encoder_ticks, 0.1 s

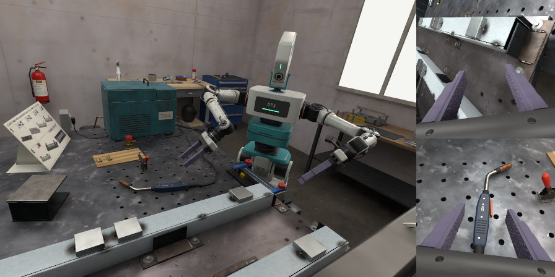R joints 101 19 -117 73 59 -82 108, 679 -258 168, 52 -54 -66, -73 -69 0, 70. L joints 76 61 -68 81 113 -49 90, 650 273 246, 58 -61 -54, -74 -12 -66, 66. Torso joints 397. Base. Camera 1548 254 719, -84 -39 -39, -45 89 10
3200,2259,716,2883,2719,1116,3279,70,2908,2744,1273,2973,3339,1492,3072,66,397,0,0,2048

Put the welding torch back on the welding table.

3201,2260,717,2886,2719,1115,3280,70,2908,2746,1273,2976,3339,1492,3073,66,397,-1,0,2048
